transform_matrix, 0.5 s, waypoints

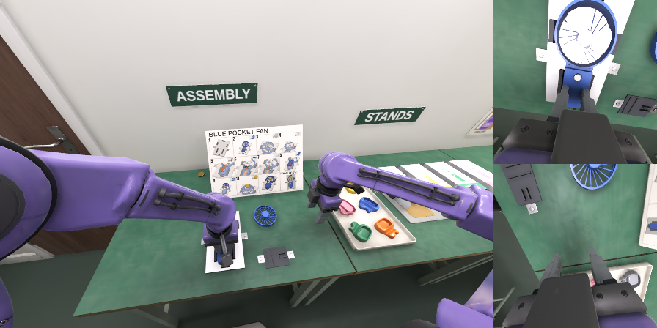R 418 -301 102, 0 0 -100, 100 -3 0, 53. L 373 22 47, 0 0 -100, -3 -100 0, 26. Base. Camera 132 -13 596, 76 -12 -64, -15 -99 0
right matrix: 0.033 0.999 0.000 0.418 0.999 -0.033 0.005 -0.301 0.005 0.000 -1.000 0.102; gripper: 0.053
left matrix: 0.999 -0.034 0.002 0.373 -0.034 -0.999 0.000 0.022 0.002 0.000 -1.000 0.047; gripper: 0.026
base: 0.000 0.000 0.000

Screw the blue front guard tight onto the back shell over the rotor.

right matrix: 0.033 0.999 -0.001 0.420 0.999 -0.033 0.005 -0.301 0.005 -0.002 -1.000 0.102
left matrix: 0.999 -0.035 -0.001 0.373 -0.035 -0.999 0.001 0.022 -0.001 -0.001 -1.000 0.098
